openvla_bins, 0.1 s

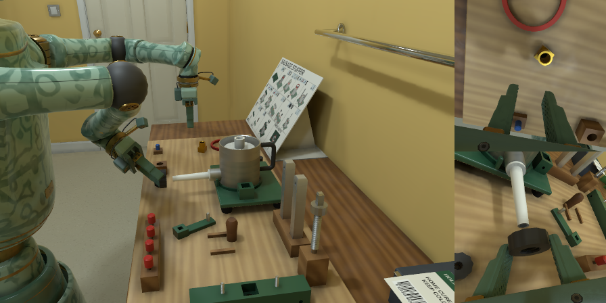R -173 68 901, 78 61 -16, 10 -38 -92, 46. L -122 -97 1169, 0 92 39, 14 39 -91, 30. Base. Camera 485, -1 -92 -39

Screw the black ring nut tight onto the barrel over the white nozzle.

130 128 128 128 128 128 83 128 128 128 128 128 128 70 128 128 128
